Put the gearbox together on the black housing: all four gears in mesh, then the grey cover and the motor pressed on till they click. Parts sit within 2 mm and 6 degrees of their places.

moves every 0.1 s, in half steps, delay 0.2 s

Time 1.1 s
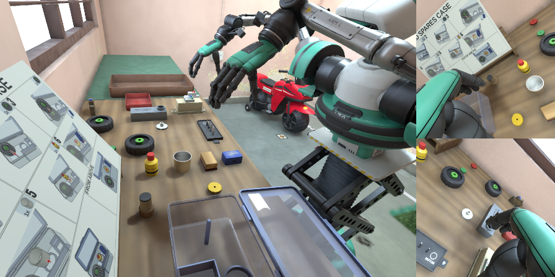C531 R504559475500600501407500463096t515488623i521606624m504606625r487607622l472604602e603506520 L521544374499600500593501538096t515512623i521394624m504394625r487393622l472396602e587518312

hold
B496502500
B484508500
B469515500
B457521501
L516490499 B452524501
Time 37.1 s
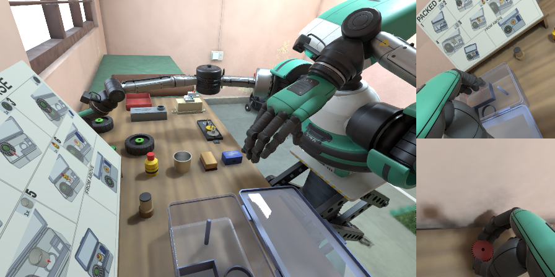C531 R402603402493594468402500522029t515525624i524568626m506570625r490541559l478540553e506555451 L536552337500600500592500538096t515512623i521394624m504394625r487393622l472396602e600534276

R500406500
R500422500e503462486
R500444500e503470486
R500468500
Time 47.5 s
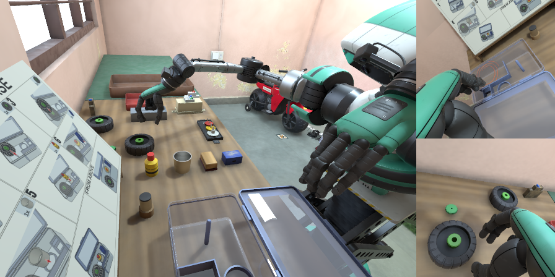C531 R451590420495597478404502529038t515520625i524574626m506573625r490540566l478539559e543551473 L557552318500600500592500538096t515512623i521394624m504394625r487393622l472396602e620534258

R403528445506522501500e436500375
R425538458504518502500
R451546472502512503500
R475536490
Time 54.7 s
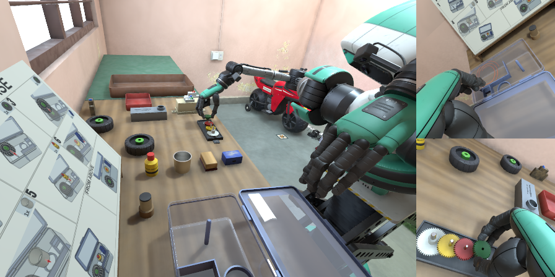C531 R509600461503598482401500483022t515529624i524566625m506566625r490542558l478542552e611563498 L557552318500600500592500538096t515512623i521394624m504394625r487393622l472396602e620534258

hold
hold
R501500502
hold
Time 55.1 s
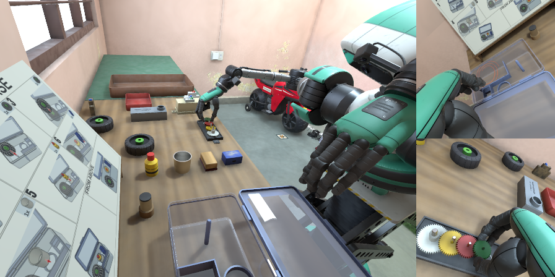C531 R509603460503598482401500483022t515529624i524566625m506566625r490542558l478542552e612563498 L557552318500600500592500538096t515512623i521394624m504394625r487393622l472396602e620534258

Rt500504500i500498500m500498500
R500498500t499500500i500499500m500499500
Rt500499500i500501500m500501500
R500498500t500498500i500502500m500502500
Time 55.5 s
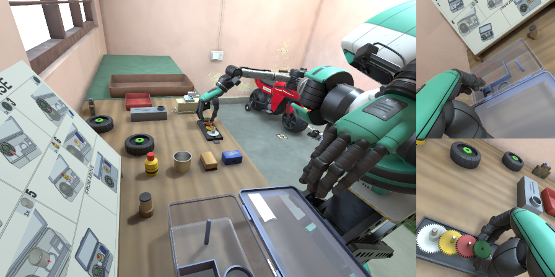C531 R509602461503598482401500483024t515528625i524567625m506566625r490542558l478542552e612563498 L557552318500600500592500538096t515512623i521394624m504394625r487393622l472396602e620534258

Rt500498500i500502500m500503500
Rt500497500i500503500m500503500
Rt500496500i500503500m500503500r500500502l500499502
Rr500499504l500498504
Rm500502500l500500503
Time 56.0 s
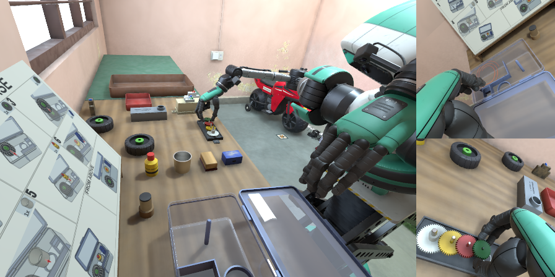C531 R509602461503598482401500483030t514525625i524570625m506569625r490542558l478542553e612563498 L557552318500600500592500538096t515512623i521394624m504394625r487393622l472396602e620534258

R497490499500502500500t501497500i500502500m500503500r500500504l501499504e496504500
R491466501502506499500t501492500i500508500m500508500l501499503e485502502
R479450504502514499500t500487500i499513500m500513500r500500502l501499503e472496504
R459456507503526498500t500486500i499514500m500514500r500500502e457486506
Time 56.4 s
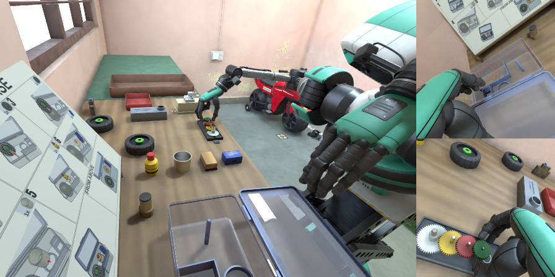C531 R509601461503598482401500484037t515521625i524573626m506573625r490541563l478540557e611564499 L557552318500600500592500538096t515512623i521394624m504394625r487393622l472396602e620534258

R445472511503534498500i500509500e448482507
R438482511505538497500r500499501e439482506
R440484510505538497500r500499501
R442494509505538497500
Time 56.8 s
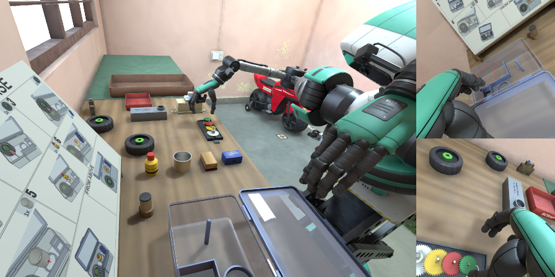C531 R500593462501599483400502503066t515507625i524588626m506588625r490541565l479539560e601560500 L557552318500600500592500538096t515512623i521394624m504394625r487393622l472396602e620533258

R437492509506538498500
R438494511506538498500
R440496510506540498500
R441496512505540497500
